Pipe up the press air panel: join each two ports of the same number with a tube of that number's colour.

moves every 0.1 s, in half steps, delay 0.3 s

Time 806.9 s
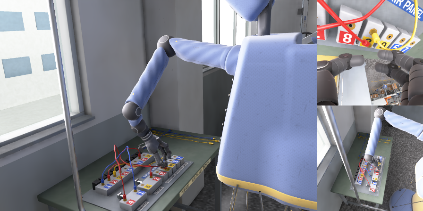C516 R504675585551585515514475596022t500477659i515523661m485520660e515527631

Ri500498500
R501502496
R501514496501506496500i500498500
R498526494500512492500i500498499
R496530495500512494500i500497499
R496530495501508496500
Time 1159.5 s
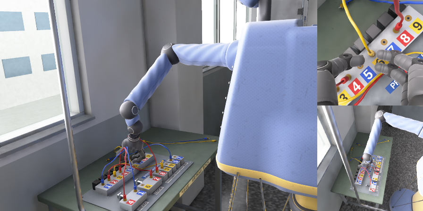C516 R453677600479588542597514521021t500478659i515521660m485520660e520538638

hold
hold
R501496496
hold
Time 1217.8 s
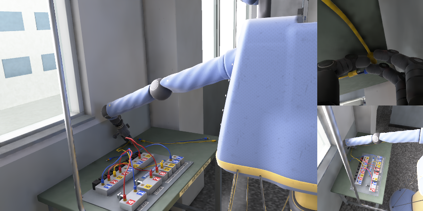C516 R442695706528584547441477577000t500489656i515515659m485501655e503581609

Rm500491494
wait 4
Rt500511493i500486494m500495497
Rt500502499i500497499m500499499
Rt500499500i500501500m500501500
Rt500498500i500502500m500503500
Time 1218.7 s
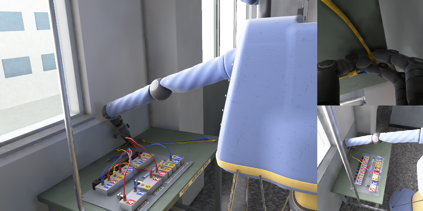C516 R442695706528584547441477577000t500490657i515515659m485500656e503581609

Rt500497499i500504500m500504500
Rt500494500i500507501m500510501
Rt500490501i500511502m500515503
Rt500492501i500511502m500514503
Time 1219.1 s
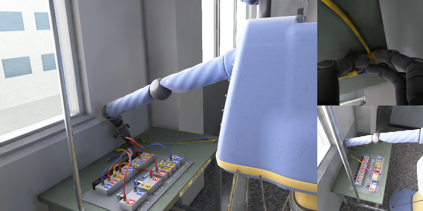C516 R442695706528584547441477577000t500487658i515516659m485502656e503581609

Ri500509502m500510503
Rt500496502i500500501
Ri500495500
Rt500496502i500493499
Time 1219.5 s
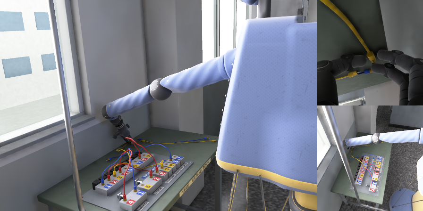C516 R442695706528584547441477577019t500480657i515526660m485517659e503581609

Rt500497502
Ri500497500
hold
R510496493
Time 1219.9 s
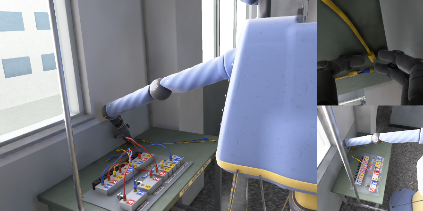C516 R442695706528584546441477577021t500478658i515523660m485520660e503581608

R511494495t500498502
R511494496
R511496496e500516492
R509498495e499518490
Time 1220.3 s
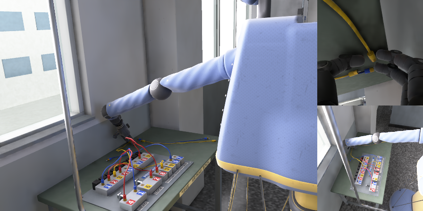C516 R442695706528584546441477577020t500477658i515521660m485520660e503580609

R508500493e499516490
Re500516492
Rt500499502
hold
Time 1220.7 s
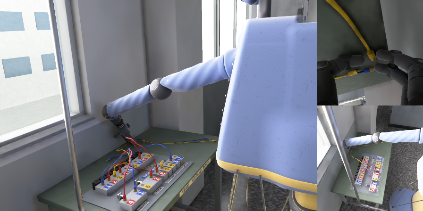C516 R443695706528584546441477577020t500477658i515521660m485520660e503580609

Rt500504501i500495500m500495500
hold
Rt500504500i500495500
Rt500504500i500495500m500495500
R510498491t500504500i500495500m500495500
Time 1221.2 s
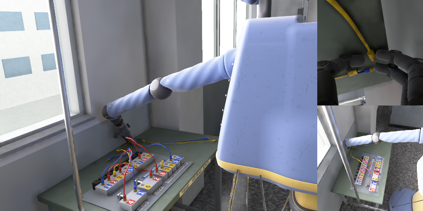C516 R443695706528584546440478577016t500480659i515519660m485518660e503580609

Rt500504500m500495500
Rt500504499i500495500m500495500
Rt500504499m500495500
Rt500501499i500499500m500499500
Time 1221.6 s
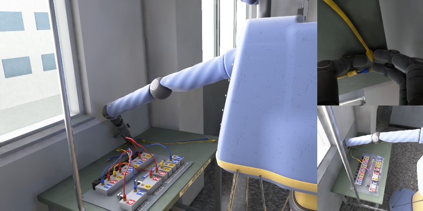C516 R442695707528584547441477577007t500484659i515515660m485512660e503579610

Rt500509494i500492496m500494496
Rt500517488i500485492m500488492
Rt500520485i500481489m500485489
Rt500517487m500490493
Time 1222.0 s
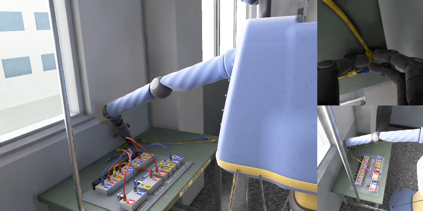C516 R442695707528584547441477577002t500487659i515515660m485508660e503579610

Rt500519487i500478489m500490494
hold
hold
hold
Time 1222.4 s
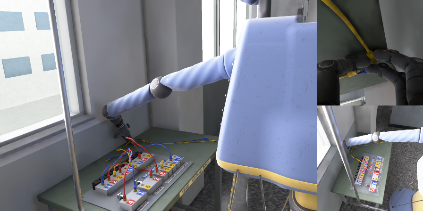C516 R442695707528584547441477577000t500490657i515515659m485501655e503579610

hold
Rt500511493i500486494m500494496
Rt500502499i500497499m500499499
Rt500499500i500501500m500501500
Rt500498500i500502500m500503500
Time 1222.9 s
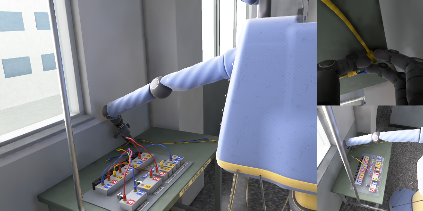C516 R442695707528584547441477577000t500491657i515516659m485500656e503579610

Rt500497500i500504501m500504500
Rt500494500i500507501m500509501
Rt500489501i500511502m500515503
Rt500492501i500512502m500514503
